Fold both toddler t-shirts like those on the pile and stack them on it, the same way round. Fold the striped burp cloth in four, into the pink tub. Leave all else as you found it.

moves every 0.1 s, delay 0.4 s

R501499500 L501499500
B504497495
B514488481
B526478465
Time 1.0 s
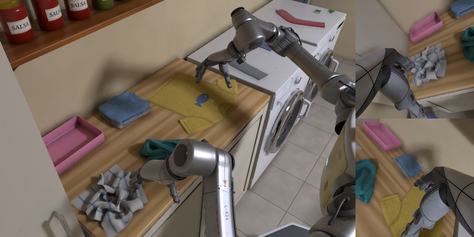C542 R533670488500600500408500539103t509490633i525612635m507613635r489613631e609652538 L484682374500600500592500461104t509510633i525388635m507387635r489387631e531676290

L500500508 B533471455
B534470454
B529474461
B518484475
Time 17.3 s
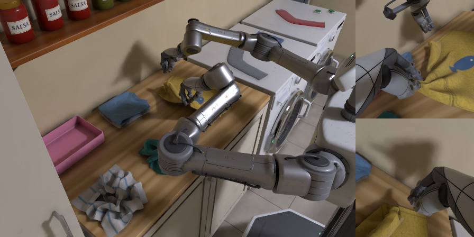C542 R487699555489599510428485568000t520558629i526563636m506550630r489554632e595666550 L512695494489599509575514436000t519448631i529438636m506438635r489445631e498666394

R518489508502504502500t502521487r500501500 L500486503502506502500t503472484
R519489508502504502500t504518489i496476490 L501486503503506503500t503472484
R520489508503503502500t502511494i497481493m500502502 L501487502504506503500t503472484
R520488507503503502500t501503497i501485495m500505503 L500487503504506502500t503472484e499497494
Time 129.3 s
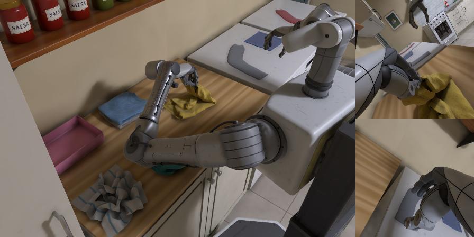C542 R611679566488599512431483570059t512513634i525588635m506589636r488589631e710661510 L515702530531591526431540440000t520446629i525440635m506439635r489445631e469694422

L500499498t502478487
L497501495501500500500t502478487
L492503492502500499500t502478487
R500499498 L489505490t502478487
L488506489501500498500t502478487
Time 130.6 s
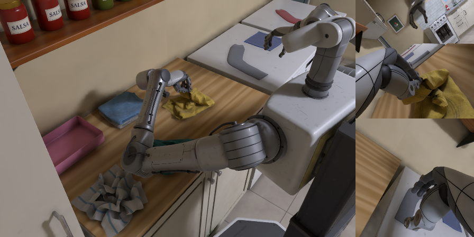C542 R611679566488599512431483570059t512513634i525588635m506589636r488589631e710661510 L507706524534589529432545442000t520446629i525440635m506439635r489445631e467698414

L492508492t502478487
L493508492t502478487
L493508493501500499500t502478487
L493508493t502478487
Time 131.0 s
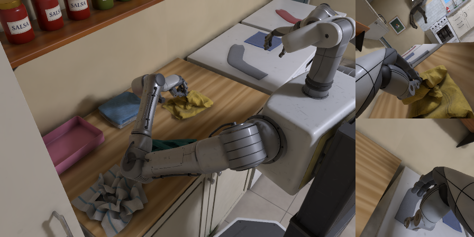C542 R611679566488599512431483570059t512513634i525588635m506589636r488589631e710661510 L503710521536588530433547443000t520446629i525440635m506439635r489445631e467700410

L493508493t502478487
L493509493t502478487
L494510494501500499500t502478487
L494509494t502478487
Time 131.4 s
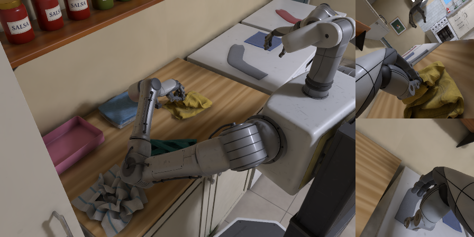C542 R611679566488599512431483570059t512513634i525588635m506589636r488589631e710661510 L500714518537587531434549443000t520446629i525440635m506439635r489445631e467702406

L496505496t502478487
L499502497t502478487
L500500498t502478487
Lt502478487
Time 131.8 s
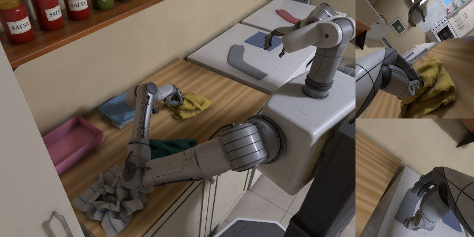C542 R611679566488599512431483570059t512513634i525588635m506589636r488589631e710661510 L497718516538587532434550444000t520446629i525440635m506439635r489445631e467704403

Lt502478487
Lt502478487
Lt502478487
Lt502478487
Lt502478487
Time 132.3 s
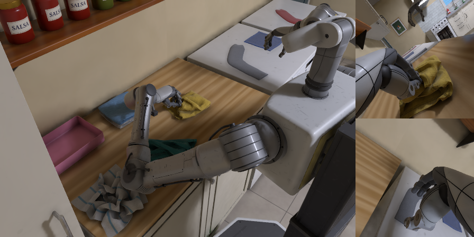C542 R611679566488599512431483570059t512513634i525588635m506589636r488589631e710661510 L496719515538587532434550444000t520446629i525440635m506439635r489445631e468704402

Lt502478487
Lt502478487
Lt502478487
Lt502478487
Lt502478488
L500499499499500501500t501484492i497517492m500510495r500499500
L500499499498500502500t499500500i499507497m500505498r500496500
L500498499498500503500t497515505i499497500m500498500r500491500
L499498498498500503500t497515505i499499500m501500500r500494500
L499498498498500503500t496519505i499495500m501496499r500493500
L499498498498500502500t499508502i500498500m500499500r500498500
L499497498498500502500t499505500i500496500m500496500r500496500
